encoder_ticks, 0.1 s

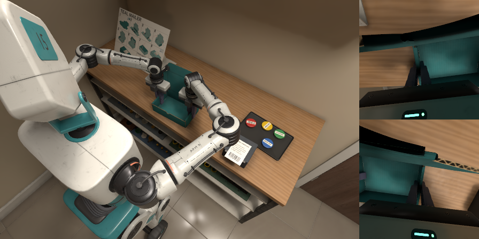R joints 94 22 -103 81 95 -79 56, 516 -97 836, 1 0 -100, 5 -100 0, 12. L joints 91 25 -102 84 93 -79 61, 506 111 818, 0 0 -100, 4 -100 0, 9. Torso joints 305. Base. Camera -5 -419 1701, 44 34 -83, 59 -81 -2
3119,2296,880,2973,3132,1144,2683,12,3088,2329,889,3006,3102,1146,2746,9,305,0,0,2048

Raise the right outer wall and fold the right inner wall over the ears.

3115,2297,878,2970,3132,1146,2676,8,3082,2326,888,3003,3102,1152,2741,8,305,0,0,2048
